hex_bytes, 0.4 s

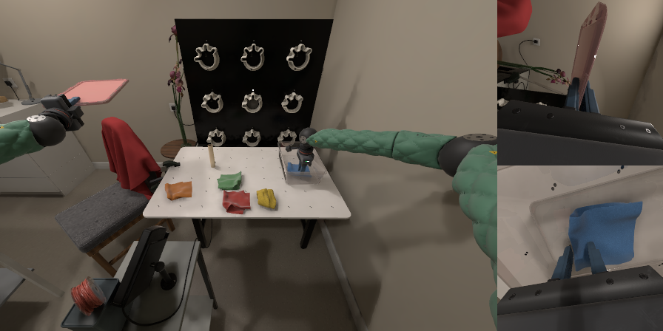R 286 605 766, 1 100 2, -2 -2 100, 27. L -637 208 678, -22 -11 97, 2 -99 -11, 6. Base. Head 2 36. Camera 645, 0 60 80, 100 0 0

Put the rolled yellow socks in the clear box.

8007007A08C37FB7FEC00800800800800800800F51800800800800800
